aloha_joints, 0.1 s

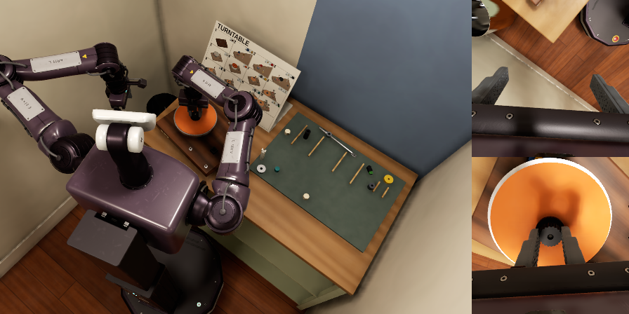R joints 102 -9 -113 64 -73 21 147, 515 81 117, 0 -1 -100, 29 -96 1, 28. L joints 134 68 -128 125 -84 14 73, 384 302 188, 0 0 -100, -94 -34 0, 110. Torso joints 754. Base. Camera -206 -314 1293, 45 13 -88, 38 -92 6
[2.344, 1.187, -2.241, 2.182, -1.465, 0.249, 1.266, 1.00, 1.784, -0.158, -1.970, 1.113, -1.270, 0.369, 2.561, 0.25, 0.754, 0.000, 0.000, 0.000]

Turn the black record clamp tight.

[2.344, 1.187, -2.241, 2.182, -1.465, 0.249, 1.265, 1.00, 1.783, -0.161, -1.968, 1.110, -1.273, 0.369, 2.568, 0.35, 0.754, 0.000, 0.000, 0.000]
